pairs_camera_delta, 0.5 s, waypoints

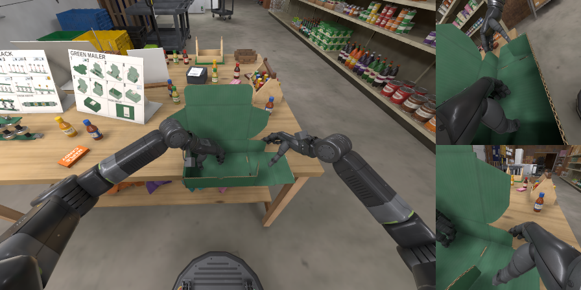R 196 25 634, -57 53 63, -3 -78 63, 96, tips 15 -11 123, 21 104 125, 4 104 125, -12 105 122, -28 100 105. L -27 75 633, 0 66 75, -93 28 -25, 60, tips 15 -9 125, 21 -84 125, 4 -84 125, -12 -85 122, -27 -87 109. Base. Head 0 46. Camera 1380, 0 -67 -75

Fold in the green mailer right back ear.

R: position x=-39 y=+31 z=-27 rotation rx=+0.1 ry=+0.1 rz=+0.0 thumb thumb_x=+0 thumb_y=+0 thumb_z=+0 index index_x=+0 index_y=-1 index_z=+0 middle middle_x=+0 middle_y=+0 middle_z=+0 ring ring_x=+0 ring_y=-1 ring_z=+0 little little_x=-1 little_y=+3 little_z=-2 | L: position x=-1 y=+4 z=+5 rotation rx=-0.2 ry=+0.0 rz=-0.1 grip=-9 thumb thumb_x=+0 thumb_y=-6 thumb_z=+0 index index_x=+0 index_y=+3 index_z=+0 middle middle_x=+0 middle_y=+2 middle_z=+0 ring ring_x=+0 ring_y=+0 ring_z=+0 | base forward=+0 left=+0 turn_left=+0.0
